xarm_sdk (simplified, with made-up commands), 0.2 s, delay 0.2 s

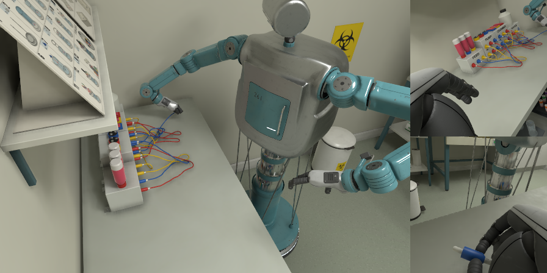R 170 -551 31, -51 -13 -85, -21 98 -1, 2, tips 18 34 106, 18 57 108, 7 45 63. L 292 327 249, -18 -34 -93, -64 76 -15, 96, tips 15 12 123, 21 -106 124, 4 -106 125. Base. Camera 954 572 978, -51 -58 -64, -75 66 0
right.set_servo_cartesian([170.1, -551.3, 30.8, -179.0, -31.8, -168.1])
right.set_gripper_position(16)
right.move_thumb(17.5, 34.0, 106.2)
right.move_index(18.5, 57.1, 107.6)
right.move_middle(6.6, 44.5, 63.3)
left.set_servo_cartesian([291.9, 327.2, 249.2, -170.6, -20.2, -143.1])
left.set_gripper_position(850)
left.move_thumb(15.2, 12.0, 123.1)
left.move_index(21.2, -105.7, 124.2)
left.move_middle(4.1, -106.2, 125.3)
base.move(0.0, 0.0, 0.0)

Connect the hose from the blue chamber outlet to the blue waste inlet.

right.set_servo_cartesian([211.3, -520.1, 57.2, -176.3, -31.1, -205.2])
right.set_gripper_position(0)
right.move_thumb(18.5, 45.9, 100.2)
right.move_index(20.1, 46.0, 101.7)
right.move_middle(6.6, 45.4, 62.7)
left.set_servo_cartesian([292.0, 327.2, 249.1, -170.6, -20.2, -143.1])
base.move(0.1, 0.0, 0.0)
